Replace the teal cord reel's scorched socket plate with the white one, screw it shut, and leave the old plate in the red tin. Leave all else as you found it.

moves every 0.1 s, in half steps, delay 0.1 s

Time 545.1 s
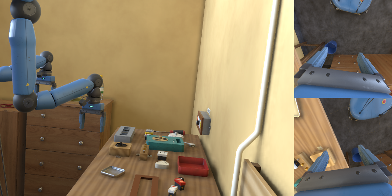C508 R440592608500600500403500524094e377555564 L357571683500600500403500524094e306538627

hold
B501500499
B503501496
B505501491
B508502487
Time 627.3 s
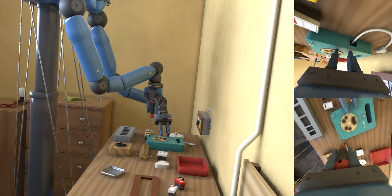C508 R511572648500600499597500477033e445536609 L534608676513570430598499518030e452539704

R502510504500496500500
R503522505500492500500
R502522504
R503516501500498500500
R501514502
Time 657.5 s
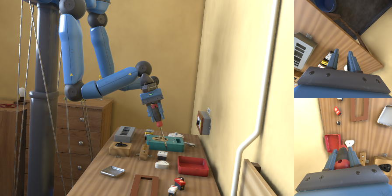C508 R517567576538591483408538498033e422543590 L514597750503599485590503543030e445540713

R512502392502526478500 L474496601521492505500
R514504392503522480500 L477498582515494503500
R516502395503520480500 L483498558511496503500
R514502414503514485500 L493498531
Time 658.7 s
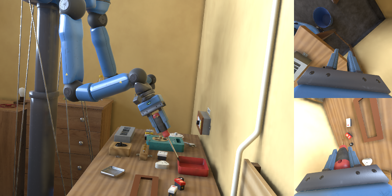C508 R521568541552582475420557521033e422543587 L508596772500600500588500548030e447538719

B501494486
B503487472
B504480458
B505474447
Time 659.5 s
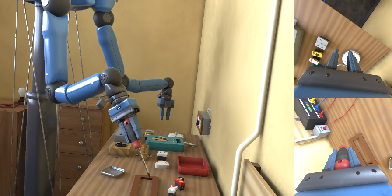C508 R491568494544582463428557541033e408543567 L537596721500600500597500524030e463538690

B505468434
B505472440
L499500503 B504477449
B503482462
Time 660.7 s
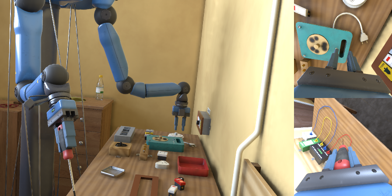C508 R449568459533582453441557558033e385543548 L552596666500600500600500499030e473538650

hold
hold
hold
L508518498
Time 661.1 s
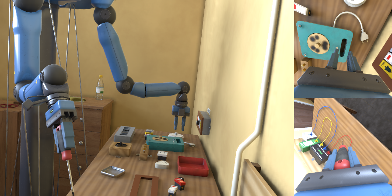C508 R448568458533582453441557558033e385543548 L551596665500600500600500499030e473538650

L516536492
L522548486
L523552488
L514550493
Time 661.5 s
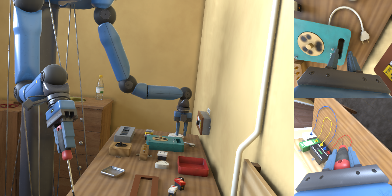C508 R449568458533582453441557558033e385543548 L555605664500600500600500498030e476536650

L504542498
L500532500
L501520502
L498510501
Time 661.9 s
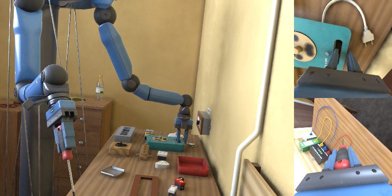C508 R449568458533582453441557558033e385543548 L556613663500600500600500499030e480535650

hold
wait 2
L500500500500500500471
hold
hold
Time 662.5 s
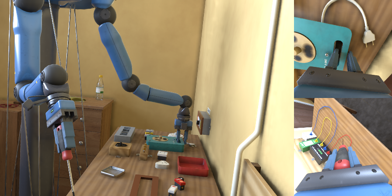C508 R449568458533582453441557558033e385543548 L556614663500600500600500499030e480535650

hold
hold
hold
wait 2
L500490500
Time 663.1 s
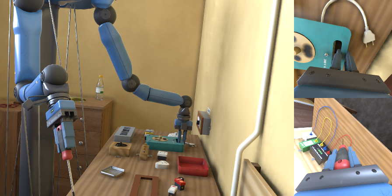C508 R449568458533582453441557558033e385543548 L556614663500600500600500499016e480535650

L500478500
L500466500
L500460500
L498472501
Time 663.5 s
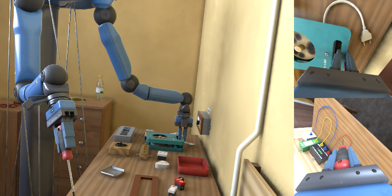C508 R449568458533582453441557558033e385543548 L556609663501600500600499499016e479535650

hold
hold
hold
hold
L498476496
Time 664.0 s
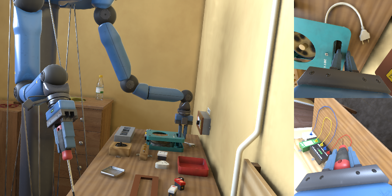C508 R449568458533582453441557558033e385543548 L556607663501600500600499499016e478536650

L493452490501498502500
L477448465501490502500
L460456435498484501500
L447474419498480501500
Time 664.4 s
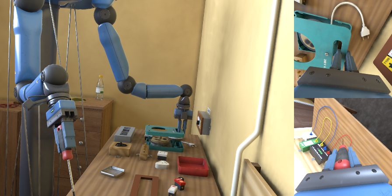C508 R449568458533582453441557558033e385543548 L553598658500600500600500504016e475537648

L443490412501478502500
L442500410501478502500
L442502410498476501500
L442500410498474501500
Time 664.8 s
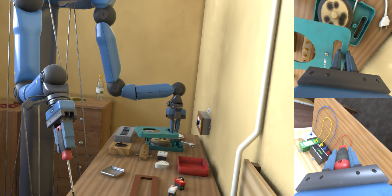C508 R449568458533582453441557558033e385543548 L540596638500600501598500521016e462541643

L442500410498472501500
L442500410498472501500
L444500410498472501500
L443500408498470501500
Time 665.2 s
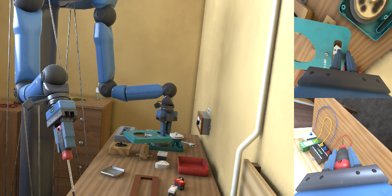C508 R449568458533582453441557558033e385543548 L527595618500600501591499541016e452543641

L441500409498468501500
L442500410498468501500
L444500410498470501500
L443500408498470501500
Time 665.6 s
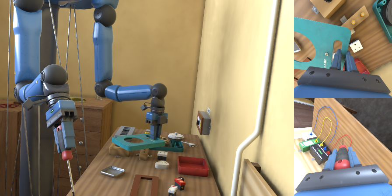C508 R449568458533582453441557558033e385543548 L514596599501600501579499562016e447543641

L443500408498468501500
L443500408498468501500
L443500408498468501500
L443498408498468501500
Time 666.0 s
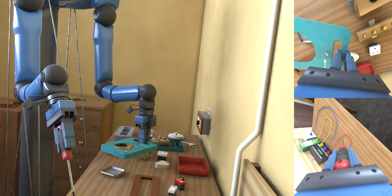C508 R449568458533582453441557558033e385543548 L502596579501600501561499579016e447543638

L443498408499470503500
L443500408498472501500
L443500408498472501500
L443498408498472501500
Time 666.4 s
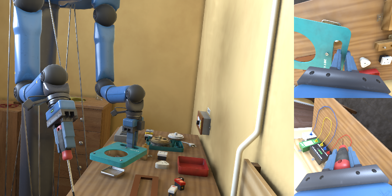C508 R449568458533582453441557558033e385543548 L490596561501600502544498590016e450542629

L443498408498474501500
L443498408498476501500
L444504410498476501500
L450526420497478499500
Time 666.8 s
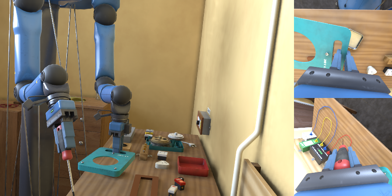C508 R449568458533582453441557558033e385543548 L476596539501600502523498597016e451539616

L460552435497482499500
L478576462496486502500
L493586486496490502500
L502568499
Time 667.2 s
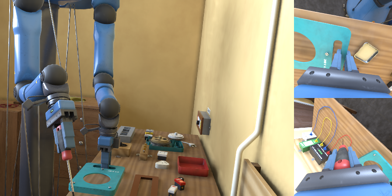C508 R449568458533582453441557558033e385543548 L468609527500600502510498600016e451533603

L503544501
L502530499
L500522500
L500512500
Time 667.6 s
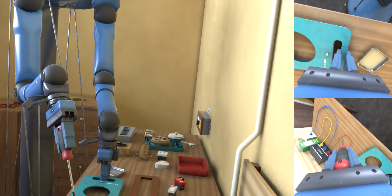C508 R449568458533582453441557558033e385543548 L469619527500600501509499600016e452531599

hold
hold
L499502503500500500513
hold
hold
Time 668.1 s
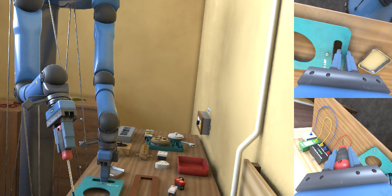C508 R449568458533582453441557558033e385543548 L469620527500600500509500600016e452531599

hold
hold
hold
L500474500500500500505
L503448501
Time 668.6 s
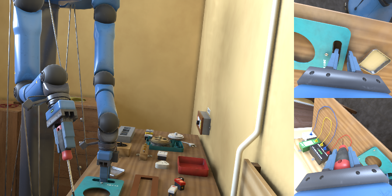C508 R449568458533582453441557558033e385543548 L469620527500600501509499600029e452531599

L506424508499502498500
L512412519498506496500
L532430544498508496500
L550456571499508498500
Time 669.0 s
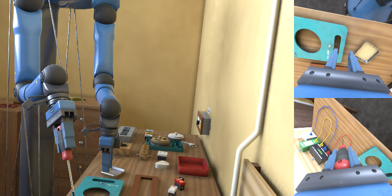C508 R449568458533582453441557558033e385543548 L470605529501600499511500599034e450535606

L559480584501508497500
L561494588500510496500
L559500591497510495500
L557500592497510495500
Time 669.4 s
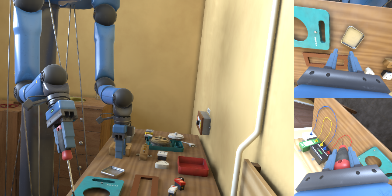C508 R449568458533582453441557558033e385543548 L482599546504600498518501598034e450540621

L555500593499510494500
L550500593499510494500
L549500594499512494500
L549498594499512494500
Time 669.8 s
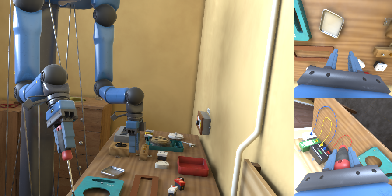C508 R449568458533582453441557558033e385543548 L495599566507600495525503597034e446543636

L547498595499512494500
L545500596499512494500
L543500600499512494500
L540500599498512492500
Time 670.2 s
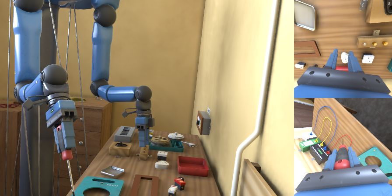C508 R449568458533582453441557558033e385543548 L505598587510599493535503594034e440544645

L538500600498510492500
L538498600499510494500
L535498601501512493500
L533500602501512493500
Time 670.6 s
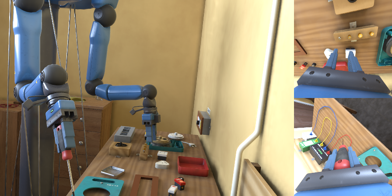C508 R449568458533582453441557558033e385543548 L513598607514598490542504591034e432543648

L531500603499510494500
L528500602499508494500
L526500603502508495500
L523500605502508495500
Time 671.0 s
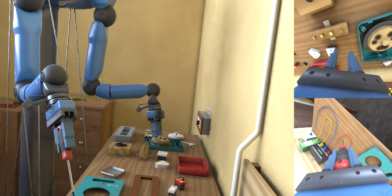C508 R449568458533582453441557558033e385543548 L521598632518597487550503587034e430543644

L520498604500508496500
L519498603500508496500
L515500585501506497500
L512500562
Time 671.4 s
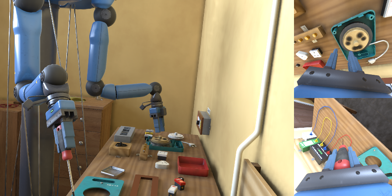C508 R449568458533582453441557558033e385543548 L525598655521597485556501583034e436543642

L506500533502502499500
hold
hold
hold
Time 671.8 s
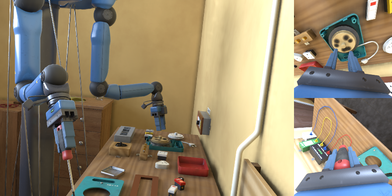C508 R449568458533582453441557558033e385543548 L527598663521597485557500582034e440544643

hold
hold
L501518502
L503536501500498500500
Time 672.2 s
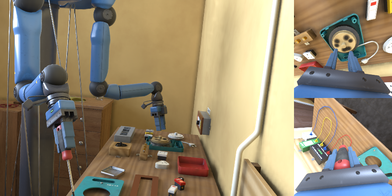C508 R449568458533582453441557558033e385543548 L527598663521597485557500582034e439544643

L502540499
L500534500
L498528501
L500522500
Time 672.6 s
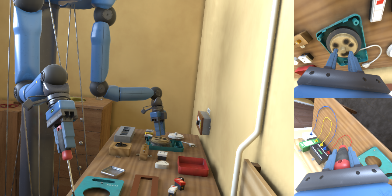C508 R449568458533582453441557558033e385543548 L527606663521597485557500582034e440544643

L500512500
hold
hold
L500498500500500500466
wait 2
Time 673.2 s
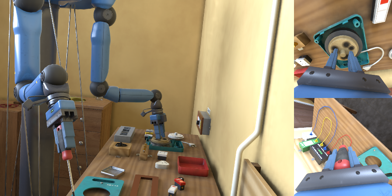C508 R449568458533582453441557558033e385543548 L527609663521597485557500582034e440544643

L498500501
hold
hold
L500500500
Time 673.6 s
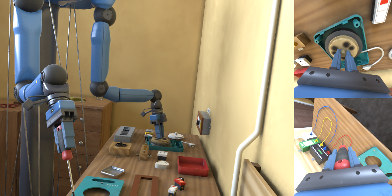C508 R449568458533582453441557558033e385543548 L527609663521597485557500582017e440544643

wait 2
L500490500
L500476500
L501458497
L503446489
L517448460
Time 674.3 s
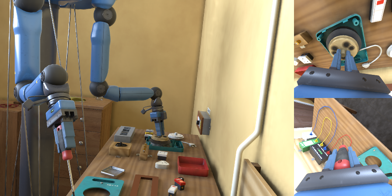C508 R449568458533582453441557558033e385543548 L527604663521597485557500583017e440544643

L531462425
L538480408
L542492402
L542498402
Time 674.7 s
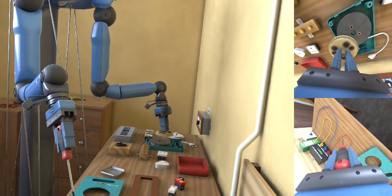C508 R449568458533582453441557558033e385543548 L532595649521597486557500582017e441544644

L542500402
L542500402
L543500401
L543498401
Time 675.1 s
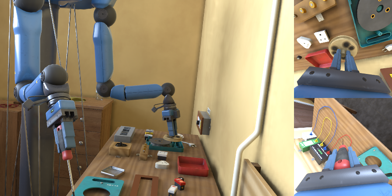C508 R449568458533582453441557558033e385543548 L542595627521597486557500582017e450543643

L542498402
L541500400
L541500400
L540500403
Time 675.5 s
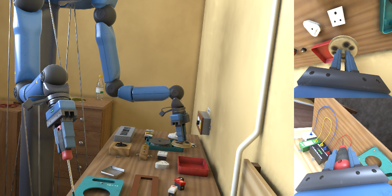C508 R449568458533582453441557558033e385543548 L551595604521597486557500583017e462541637

L539506410
L528520436
L515532463
L506522486
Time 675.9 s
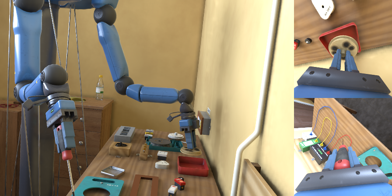C508 R449568458533582453441557558033e385543548 L559598585521597486557500582017e474536628

hold
L499498503
hold
hold
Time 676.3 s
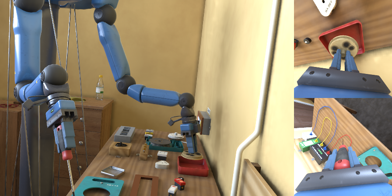C508 R449568458533582453441557558033e385543548 L559601583521597485557500582017e475535627

hold
L506518499
L510538497
L507544496
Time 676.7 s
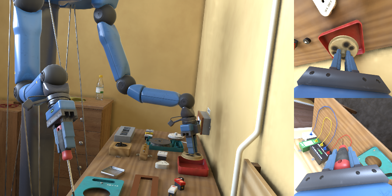C508 R449568458533582453441557558033e385543548 L559601583521597485557500582017e476535627

L502540499
L500532500
L498524501
L498512501
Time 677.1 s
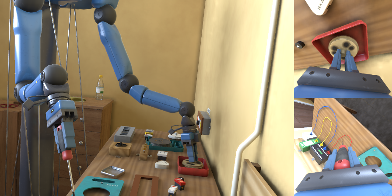C508 R449568458533582453441557558033e385543548 L561612583521597485557500582017e479533625

hold
hold
hold
L498500501500500500517
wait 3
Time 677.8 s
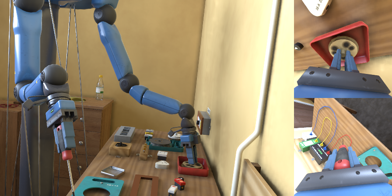C508 R449568458533582453441557558033e385543548 L561613583521597485557500582017e479533625

hold
hold
hold
hold
L501476502
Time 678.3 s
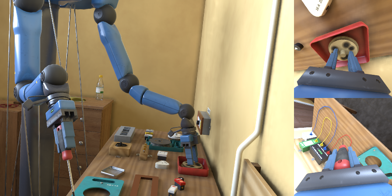C508 R449568458533582453441557558033e385543548 L561613583521597485557500582034e479533625

L501450506500502500500
L499440532503506501500
L496444563505512502500
L494466589505516502500
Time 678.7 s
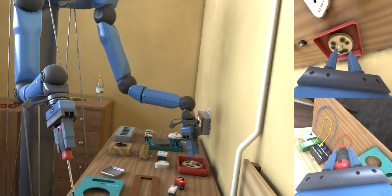C508 R449568458533582453441557558033e385543548 L561603588521597486559499580034e477535628

L492490603505518502500
L493500609508520503500
L493502609508522503500
L493500607508522503500
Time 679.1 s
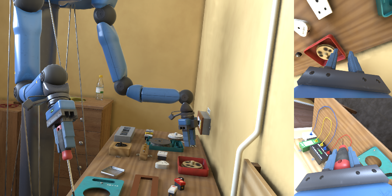C508 R449568458533582453441557558033e385543548 L559600608518598487569497572034e472538636

L493500607508524503500
L493500609508524503500
L493502609509524504500
L493500607509526504500
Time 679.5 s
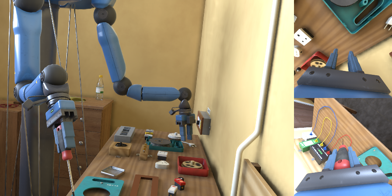C508 R449568458533582453441557558033e385543548 L558600635513599490582495556034e470539642

L493500607509526504500
L493500607509524504500
L493498609506524503500
L493498607506526503500
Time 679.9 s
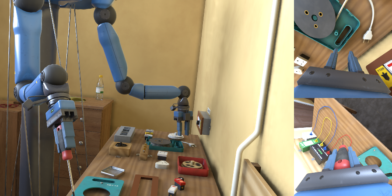C508 R449568458533582453441557558033e385543548 L557601659509599494592494539034e472538648

L493500607507526505500
L494500607507524505500
L493500609506522503500
L493500607505520504500
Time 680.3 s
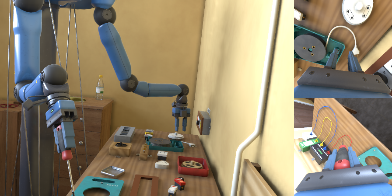C508 R449568458533582453441557558033e385543548 L555601680505600496597496523034e477535656

L493498605505520504500
L494500602504518503500
L494502593504514503500
L496506565504510503500
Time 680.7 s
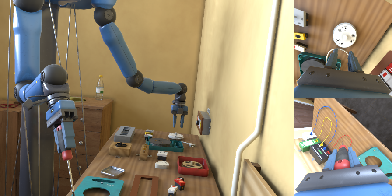C508 R449568458533582453441557558033e385543548 L554601706501600498600499506034e484530667

L497512538
L498508514
hold
hold
